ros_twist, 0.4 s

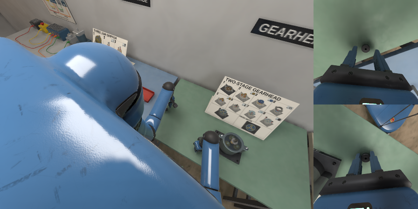R 409 45 16, 0 0 -100, -86 50 0, 27. L 443 412 41, 0 0 -100, -96 27 0, 50. Base. Head 52 57. Camera 74 56 852, 34 43 -84, 79 -61 0

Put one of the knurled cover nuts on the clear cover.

right_twist: {linear: {x: 0.003, y: -0.002, z: 0.022}, angular: {x: 0.02, y: -0.01, z: 0.02}}
right_gripper: {position: 0.018}
left_twist: {linear: {x: 0.000, y: 0.000, z: 0.000}, angular: {x: 0.00, y: 0.00, z: 0.00}}
left_gripper: {position: 0.050}
cmd_vel: {linear: {x: 0.000, y: 0.000}, angular: {z: 0.000}}
head: {pan: 0.00, tilt: 0.00}
